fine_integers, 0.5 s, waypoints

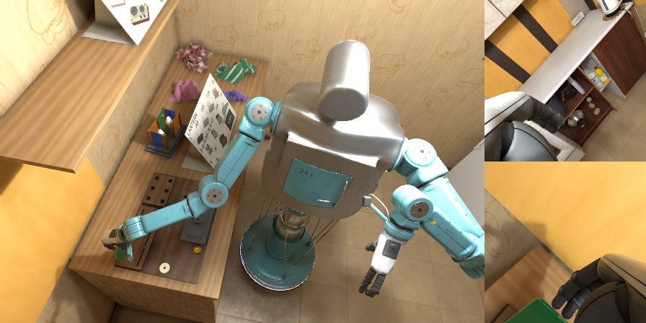R 472 -616 113, 0 0 -100, 15 -99 0, 20, tips 15 30 124, 24 64 125, 6 64 125. L 375 171 473, 0 0 -100, -100 0 0, 96, tips 15 12 123, 21 -106 124, 4 -106 125. Base. Camera 722 -114 1271, -56 -14 -82, -33 94 7
47230,-61638,11339,-31299,-2287,52,1951,1484,2964,12432,2413,6416,12534,638,6415,12549,37546,17118,47320,22214,-22209,9,9600,1521,1200,12309,2118,-10568,12423,411,-10622,12529,0,0,0

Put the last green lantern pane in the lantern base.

47122,-61656,10450,-31301,-2287,-1,1707,1482,3219,12431,2411,6163,12535,637,6162,12551,37566,17122,47317,22214,-22209,4,9600,1522,1199,12310,2117,-10567,12424,411,-10621,12529,-15,-3,-1
